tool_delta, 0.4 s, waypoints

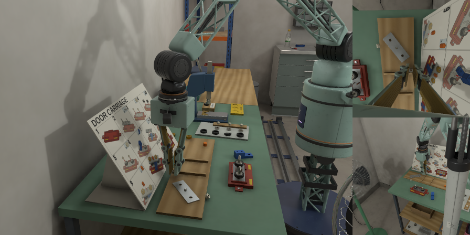R -13 492 809, 0 100 0, -94 0 35, 13. Base. Camera 1338, 0 36 93, 100 1 0

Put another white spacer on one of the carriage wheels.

R489440470500500545495 B500500500
